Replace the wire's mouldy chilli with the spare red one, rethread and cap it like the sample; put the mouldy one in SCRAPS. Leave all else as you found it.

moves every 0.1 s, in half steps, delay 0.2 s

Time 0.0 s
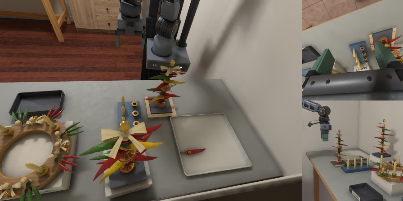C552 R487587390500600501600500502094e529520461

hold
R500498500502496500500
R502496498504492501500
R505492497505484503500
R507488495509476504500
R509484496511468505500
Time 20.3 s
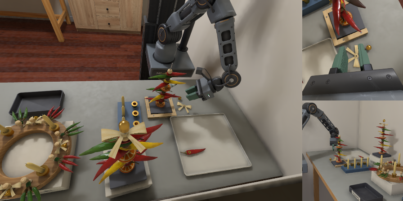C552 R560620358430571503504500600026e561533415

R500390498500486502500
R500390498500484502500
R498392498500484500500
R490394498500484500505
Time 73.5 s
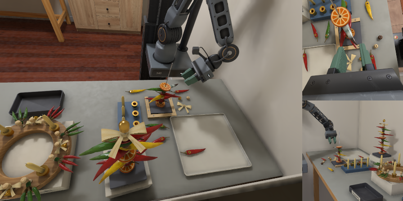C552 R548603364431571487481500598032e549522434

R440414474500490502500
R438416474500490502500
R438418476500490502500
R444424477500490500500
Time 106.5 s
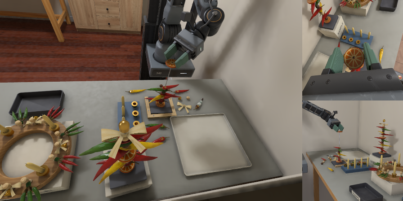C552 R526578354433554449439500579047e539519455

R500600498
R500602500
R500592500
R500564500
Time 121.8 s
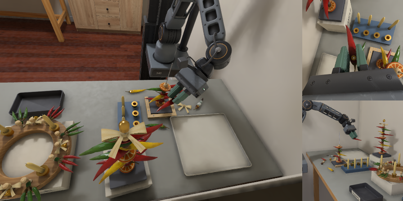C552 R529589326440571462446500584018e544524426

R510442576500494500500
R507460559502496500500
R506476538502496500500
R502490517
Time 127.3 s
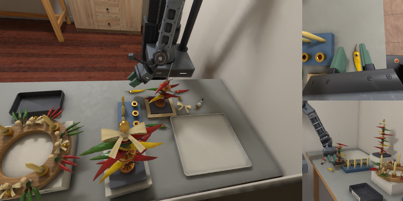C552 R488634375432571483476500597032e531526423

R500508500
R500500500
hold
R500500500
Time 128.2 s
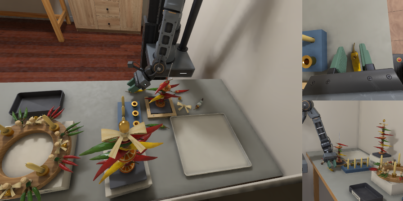C552 R487642375431571484477500597032e530530415

hold
R500500500
R500498500500500500483
R500500500
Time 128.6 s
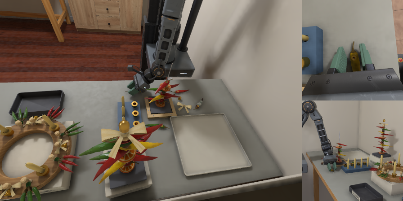C552 R487645375431571484477500597032e529531413

hold
hold
hold
hold
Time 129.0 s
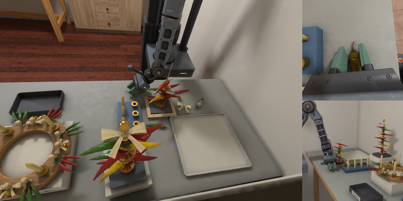C552 R487645375431571484477500597020e529531413

hold
hold
R500484500500502500500
R500462502500504500500
R502432502500506500500
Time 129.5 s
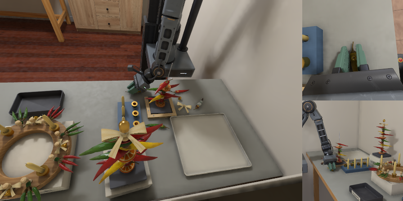C552 R487644375431571484478500597018e529530414

R504408501500508500500
R508394500500508500500
R512390501500508500500
R518390502502510500500
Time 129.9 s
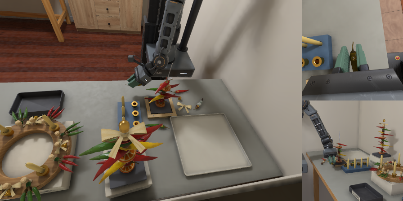C552 R488626375431571487483501598018e534523431

R524392501502510500500
R533396499500510500500
R542400497500510500500
R550404488500512500500
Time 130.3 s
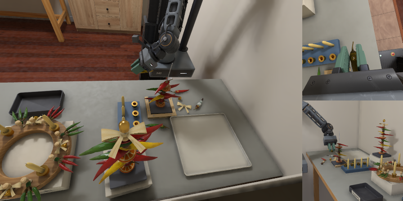C552 R493603375430571492489500599018e538519448

R552408477502512500500
R553412463502512500500
R552418452500512502500
R550424441500512502500
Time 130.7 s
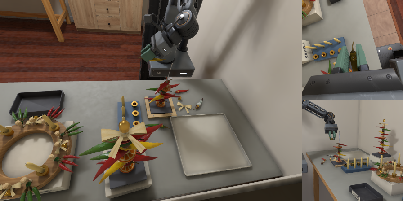C552 R505583371430571498498500600018e539519452

R550428433500512500500
R551436425500512500500
R552450423500512502500
R547490428502514502500
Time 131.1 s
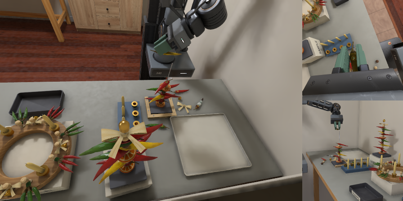C552 R516567358430571504506500600018e541520439

R536530440500514502500
R520546464500510502500
R507540485
R500524498500502500500
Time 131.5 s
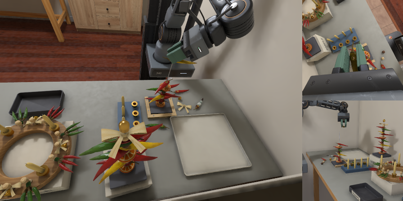C552 R524570346430571511515500599018e544525424

hold
R500502500
hold
hold
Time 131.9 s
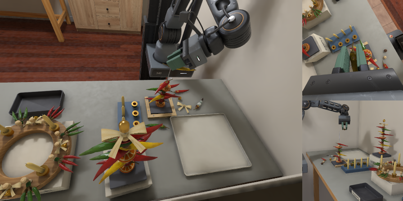C552 R524573346430571511516500599018e544526423

R500500508
R502500519
R504500536
R507500544
R507500541
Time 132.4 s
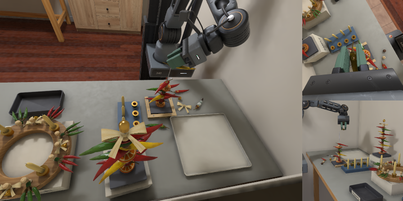C552 R524573350430570511516500599018e544524426

R504502528
R501508513
R502514502
R500518500
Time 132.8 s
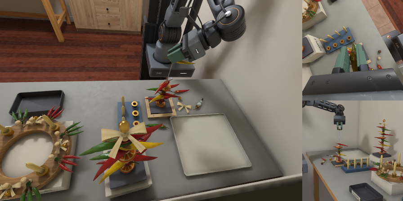C552 R525574356430571511516500599018e543522432

R500526500
R500548500
R500572498
R500590498
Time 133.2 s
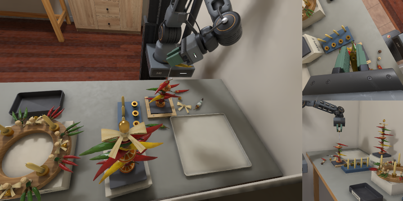C552 R525580356430570511516500599018e544523430

R500592498
R500570498
R500542500498500500514
R500520500
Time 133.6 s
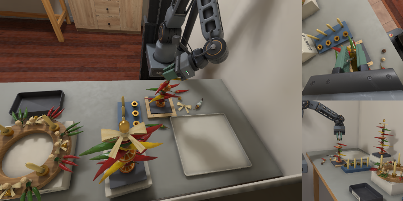C552 R525598356430570512516500599018e545525425

hold
hold
hold
hold
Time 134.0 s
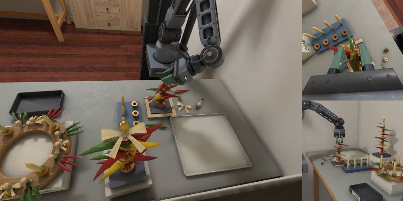C552 R525600356430570511516500599032e545525424

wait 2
R500484500
R504470501
R525464497
R548470496
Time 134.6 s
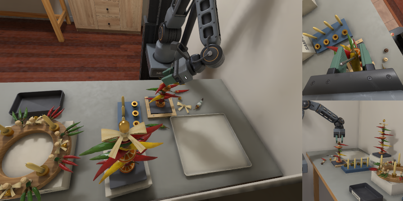C552 R525598356430570511516500599032e545525425

R557484511
R550498534
R523510564
R495518589
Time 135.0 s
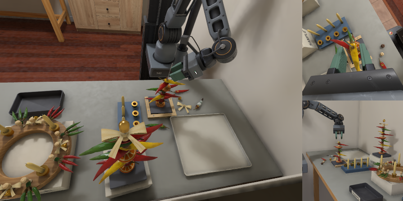C552 R535593357430570511516501599032e547524427

R479522602
R478526600
R477532593
R476540583
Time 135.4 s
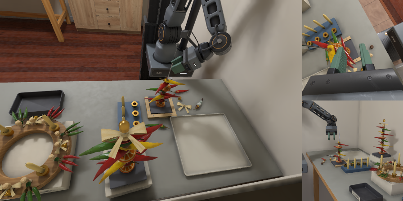C552 R534597376430570510516501599032e543520442

R480562555
R488586526
R494600509502502498500
R497604505
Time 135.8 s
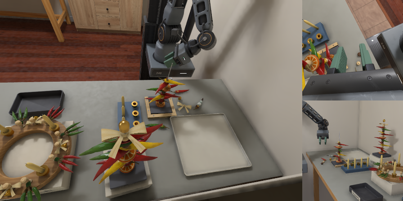C552 R529608391430570510516501599032e542520445

R499602504
R500594502
R500570500
R500546500
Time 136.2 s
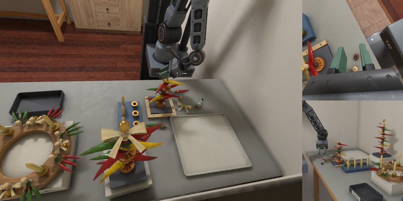C552 R529630392430570512516500599032e549524427

R500522500
hold
hold
hold
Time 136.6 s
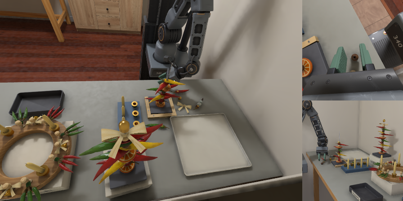C552 R529639392430571512516500599032e551527421

R500512500
R500526500
R500532498
R500528498
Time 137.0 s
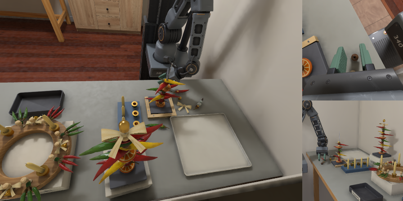C552 R529640392430571512516500599032e552528419

R500518500
hold
R500500500
R500500500500500500483
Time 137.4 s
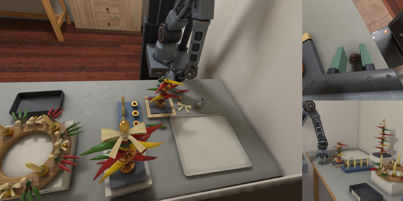C552 R529645392430571512516500599032e553531415

hold
hold
hold
hold
hold
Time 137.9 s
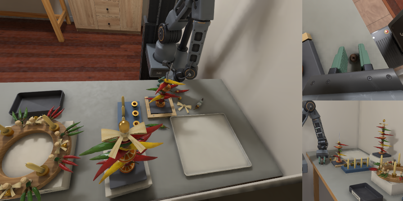C552 R529645392430571512516500599019e553531415

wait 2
R500484498500496500500
R500464498500492500500
R500436500500488500500
R500414500500482500500
